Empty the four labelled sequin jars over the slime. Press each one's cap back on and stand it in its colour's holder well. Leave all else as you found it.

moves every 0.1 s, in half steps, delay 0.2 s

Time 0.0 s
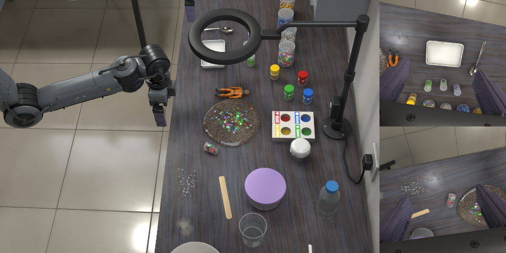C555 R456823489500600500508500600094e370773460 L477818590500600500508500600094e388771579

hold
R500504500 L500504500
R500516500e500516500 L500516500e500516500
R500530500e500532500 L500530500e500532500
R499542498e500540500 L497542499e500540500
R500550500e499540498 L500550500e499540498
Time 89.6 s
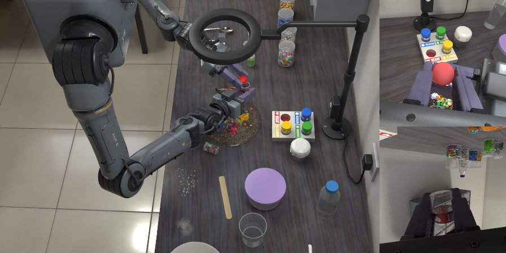C555 R521849527565523572424517563028e433801422 L516836525574553458451500413031e418790615

hold
hold
hold
hold
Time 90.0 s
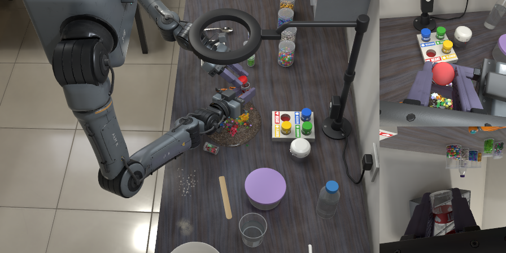C555 R521849527565523572424517563028e433801422 L516836525574553458451500413031e418790615

hold
hold
L502510499
L504518500499500503500
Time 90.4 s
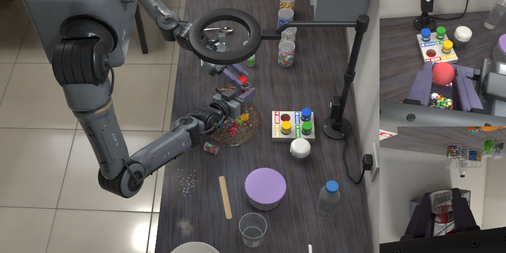C555 R521849527565523572424517563028e433801422 L516836525574553458451500413031e418790615

L506518499
L506512499
L505508497
L506504494
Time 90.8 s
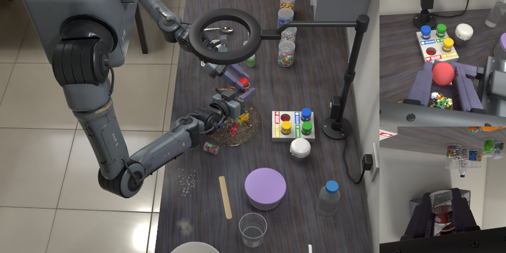C555 R521849527565523572424517563028e433801422 L517839525573554458451499413031e419790614

L509500495502500504500
L507500496505500509500
L505502497508500514500
L504504498510500519500e516510487
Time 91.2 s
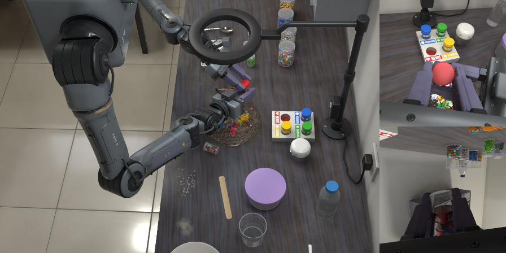C555 R521849526565523572424517563028e433801422 L519840524573555458451499413031e420791613

L502504499513500520500
L500506500511500517500e531504499
L500504500506500511500
hold
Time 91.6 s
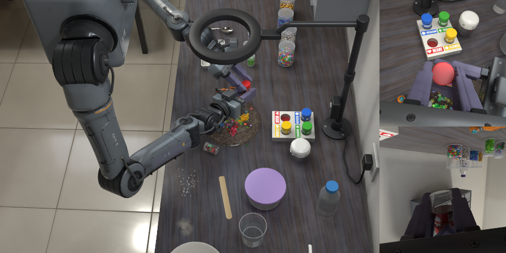C555 R522849527565523572424517563028e433801422 L519841524564567463451500413031e424793611

hold
hold
hold
hold
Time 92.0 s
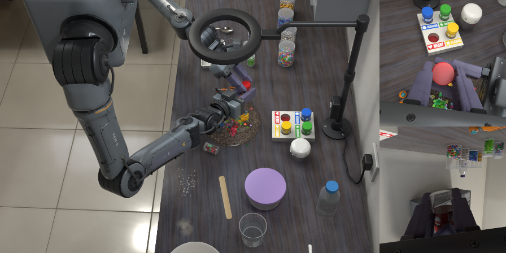C555 R521849527565523572424517563028e433801422 L519841524561571465451500413031e427793612

hold
hold
hold
hold
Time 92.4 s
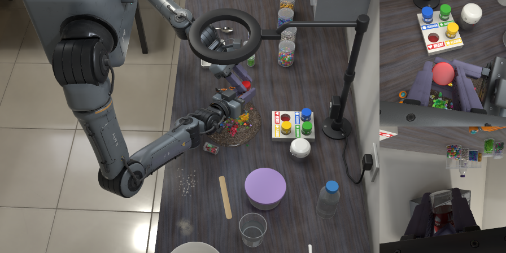C555 R521849527565523572424517563028e433801422 L519841524561571465451500413031e427793612

R498494501 L502512499
R496488502 L502520499
R497482504 L502524499
R497478506 L503526501
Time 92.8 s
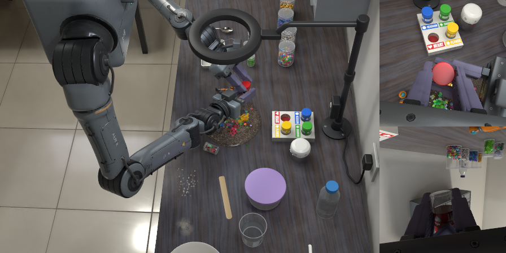C555 R521849526565524572424517563028e433801422 L519842524561571465451499413031e427793612

R498480508 L502518504
R498484510 L500510504
R499490507 L500500504
R501496502 L498492501
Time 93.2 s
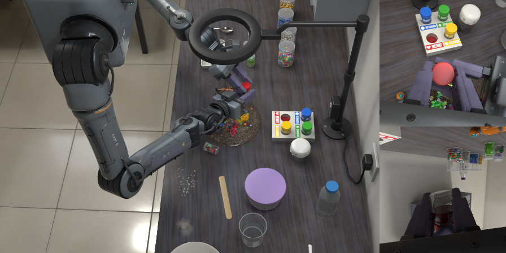C555 R521849526565525572424517563028e433801421 L519842524562570464451499413031e426793612

L500492500
hold
hold
hold
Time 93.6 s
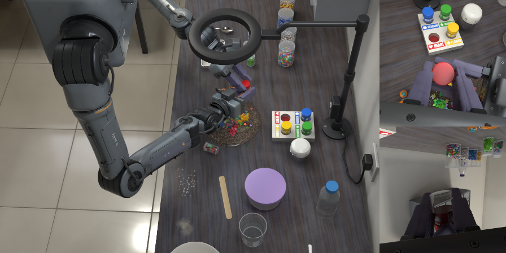C555 R521848527565523573424517563028e433801422 L519841524561571465451500413031e427793612

hold
hold
hold
hold
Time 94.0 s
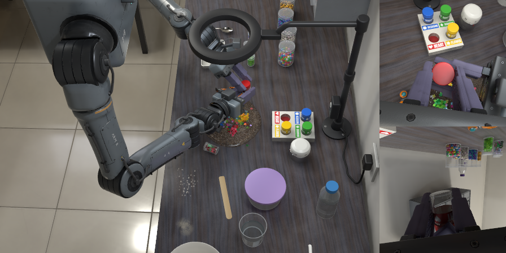C555 R521848527565523573424517563028e433801422 L519841524561571465451500413031e427793612

hold
hold
hold
hold
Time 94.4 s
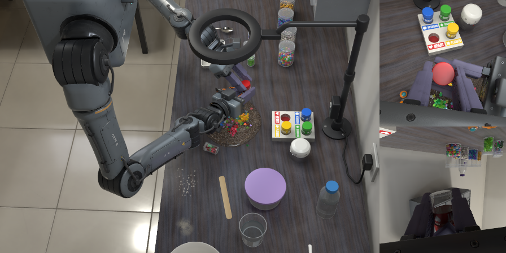C555 R521848527565523573424517563028e433801422 L519841524561571465451500413031e427793612

hold
hold
R500506500500500500532
hold
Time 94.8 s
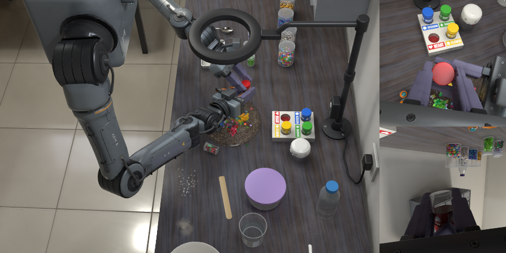C555 R521848527565523573424517563028e433801422 L519841524561571465451500413031e427793612

hold
hold
hold
hold
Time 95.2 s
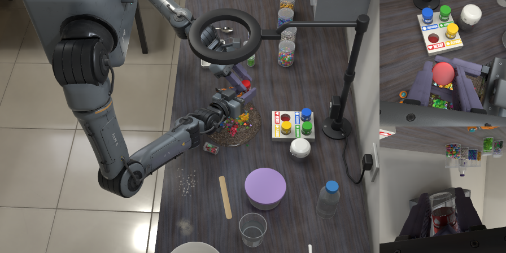C555 R521848527565523573424516563044e433801422 L519840524561571465451500413031e427793612

R496500493 L505502502
R477500469 L527502508
R456498442e467484443 L552504509501498502500
R443486426e458474425 L572518491504490507500
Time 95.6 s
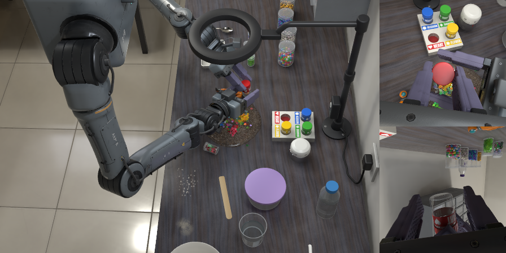C555 R521848527565523573424517563060e433801421 L519841524561571465451500413031e427793612

R439476424e452466422 L584530476506484511500
R445474430e456462430 L584538462506480511500e578530425
R456476447 L579542460507480512500e589518428
R477484474 L572546464507480512500
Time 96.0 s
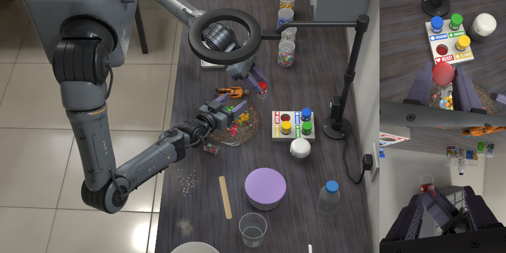C555 R509846512565523573424517563060e423796406 L534845523560575471457499410031e437798603

L558550469503484510500
R501500502 L534550484501490506500
L512544496
L500526500
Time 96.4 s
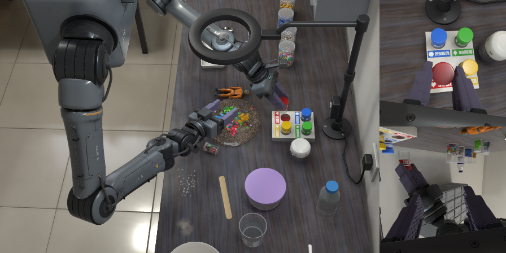C555 R503842504565523573424517563060e419791399 L550855515556581482471500404031e454801587

hold
L500500500
hold
hold
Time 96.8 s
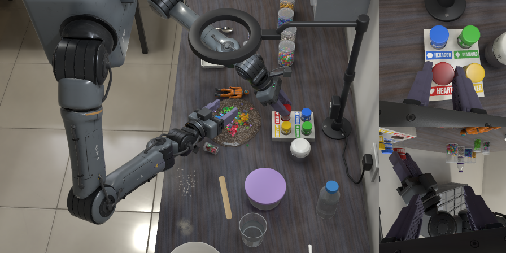C555 R503842505565523573424517563060e419791399 L551861514556581483472500404031e456801585

hold
hold
hold
hold
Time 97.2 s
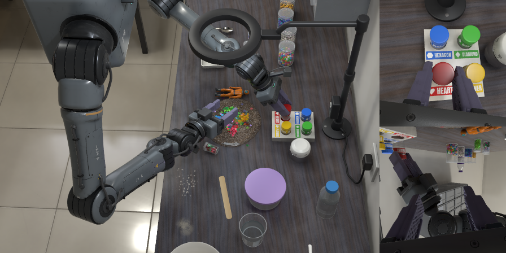C555 R503842505565523573424517563060e419791399 L551861514556581483472500404031e456801585

hold
hold
hold
hold
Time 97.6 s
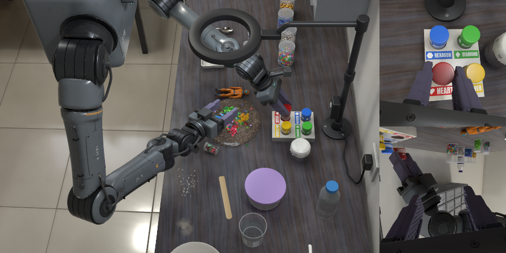C555 R503842505565523573424517563060e419791399 L551861514556581483472500404031e456801585

hold
L500510500
L500522500
L499524498
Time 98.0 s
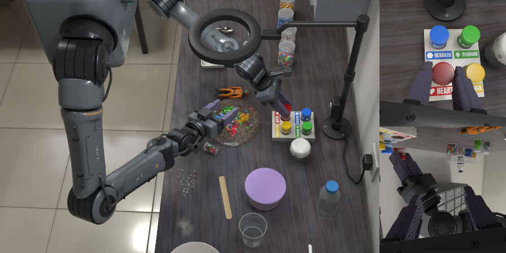C555 R503842505565523573424517563060e419791399 L551861514556581483472500404031e456801585

L500518500500500500510
L503510501500500500507
hold
L500500500
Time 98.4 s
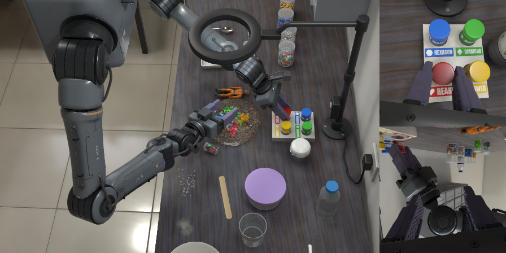C555 R503842505565523573424517563060e419791399 L551866514556581483472500404031e457801584

hold
hold
hold
hold
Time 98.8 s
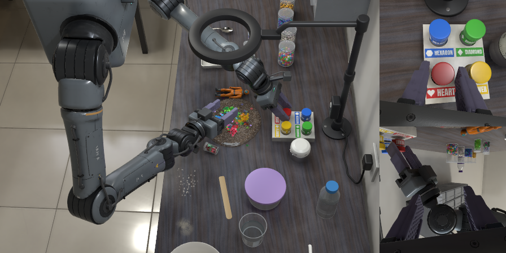C555 R503842505565523573424517563060e419791399 L552866514556581483472500404038e457801584

hold
R494496494500500500510 L500474500e494502501
R489494488 L498448505500500500532e490500510
R483492482 L491442534e478498532
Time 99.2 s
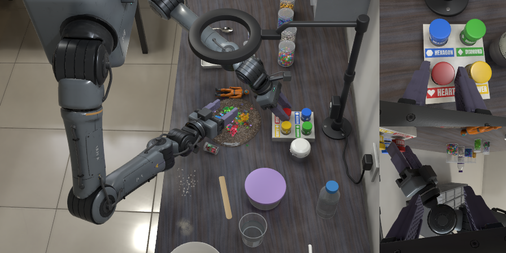C555 R503842505565523573424517563060e419791399 L552866514556581483472500404038e457801584

R482488478 L484452568e460498548
R476484476 L478464591e449496554
R473484471 L476474596501500502500e444492552
R476486472 L477478598e444490548
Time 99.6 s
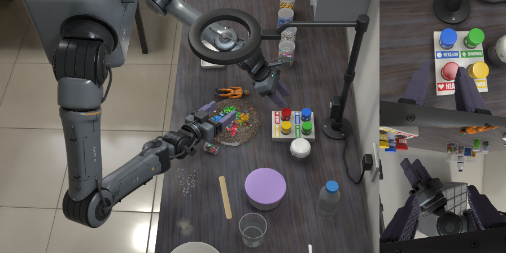C555 R500840501565523573424517563070e417788395 L550855522556581484472500404038e451801590

R481488476 L478480595e447488542
R485490485 L481484580e459488533
R488492490 L486488559e472490524
L494494531
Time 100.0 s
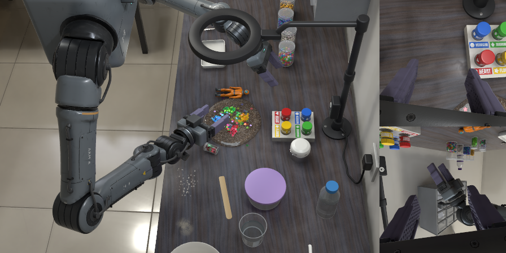C555 R495837495565523573424517563070e413783389 L545850541555582484472500404070e439799601

hold
hold
hold
R500500500 L500500500
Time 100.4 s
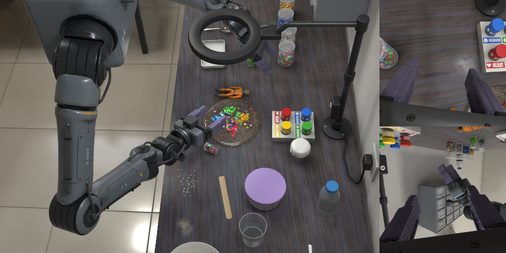C555 R493836494565523573424517563070e412782388 L542848552555582484472500404070e435797605

hold
hold
hold
hold
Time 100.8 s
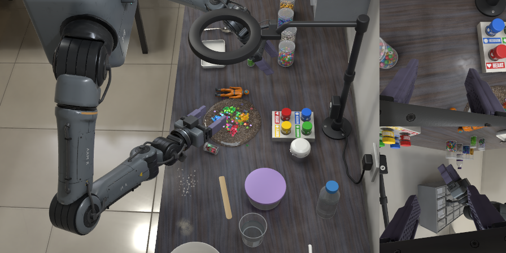C555 R493836494565523573424517563070e412782388 L542848551555582484472500404070e435797605

hold
hold
hold
hold
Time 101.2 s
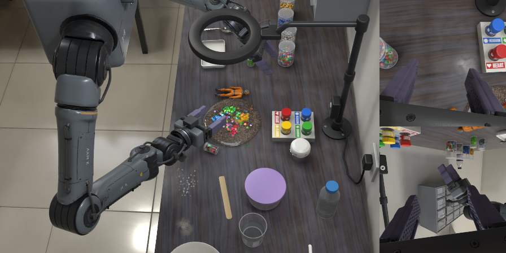C555 R493836494565523573424517563070e412782388 L542848551555582484472500404070e435797605

hold
hold
hold
hold
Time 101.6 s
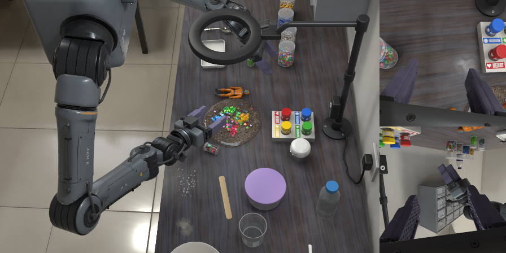C555 R493836494565523573424517563070e412782388 L542848551555582484472500404070e435797604

hold
hold
hold
hold
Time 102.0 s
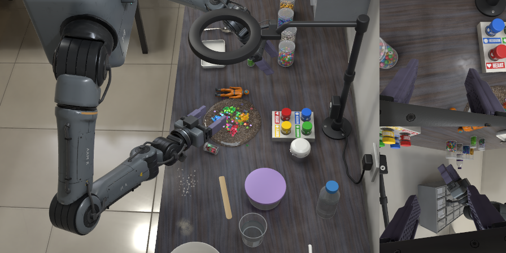C555 R493836494565523573424517563070e412782388 L542848551555582484472500404070e435797604

hold
hold
hold
hold
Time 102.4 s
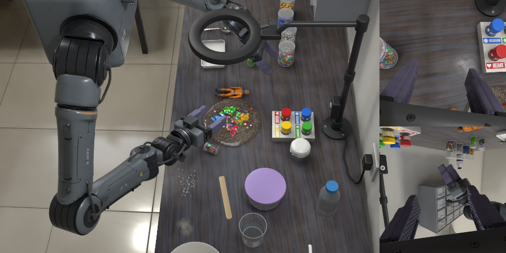C555 R493836494565523573424517563070e412782388 L542848551555582484472500404070e435797604

hold
hold
hold
hold
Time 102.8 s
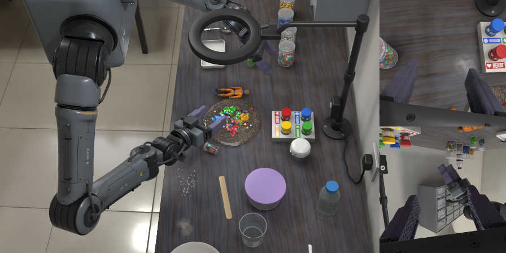C555 R493836494565523573424517563070e412782388 L542848551555582484472500404070e435797604

hold
hold
hold
hold
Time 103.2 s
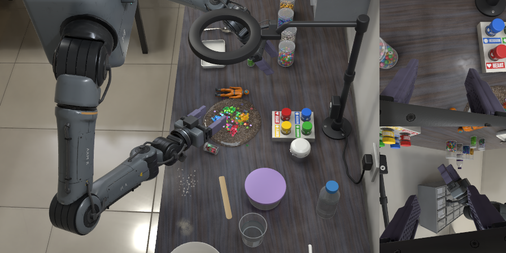C555 R493836494565523573424517563070e412782388 L542848551555582484472500404070e435797604

hold
hold
hold
hold
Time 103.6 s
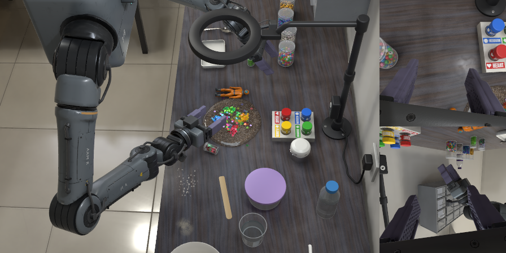C555 R493836494565523573424517563070e412782388 L542848551555582484472500404070e435797604

hold
hold
hold
hold
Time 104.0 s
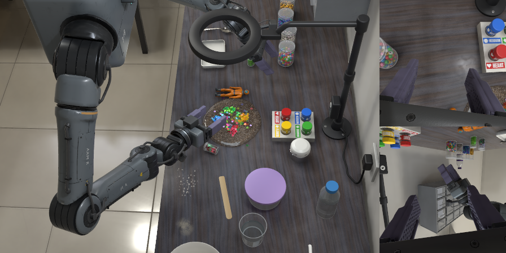C555 R493836494565523573424517563070e412782388 L542848551555582484472500404070e435797604

hold
hold
hold
hold
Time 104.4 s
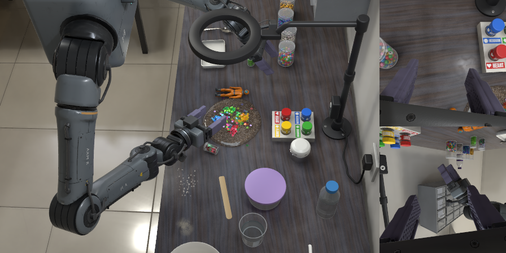C555 R493836494565523573424517563070e412782388 L542848551555582484472500404070e435797604

hold
hold
hold
hold
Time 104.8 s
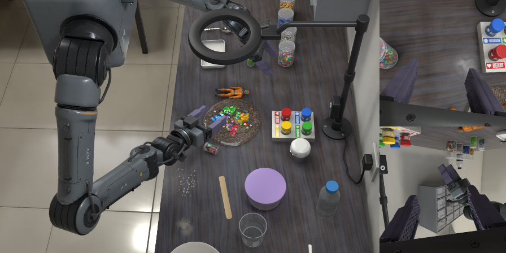C555 R493836494565523573424517563070e412782388 L542848551555582484472500404070e435797604

hold
hold
hold
hold
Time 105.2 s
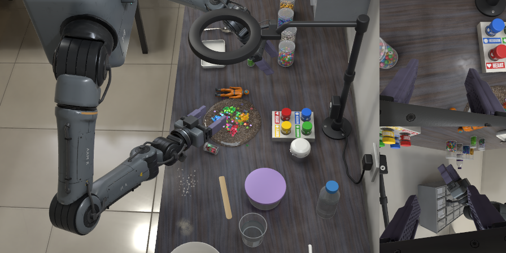C555 R493836494565523573424517563070e412782388 L542848551555582484472500404070e435797604

hold
hold
hold
hold
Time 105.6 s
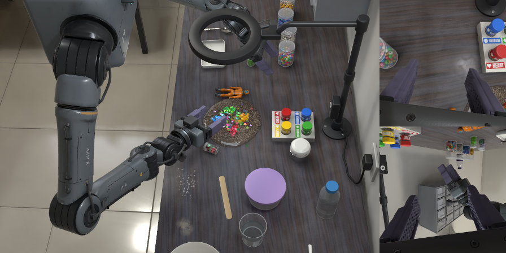C555 R493836494565523573424517563070e412782388 L542848551555582484472500404070e435797604

hold
hold
hold
hold
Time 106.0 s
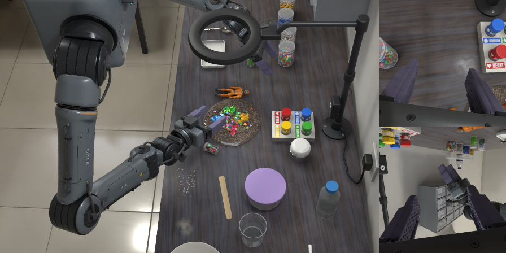C555 R493836494565523573424517563070e412782388 L542848551555582484472500404070e435797604

hold
hold
hold
hold
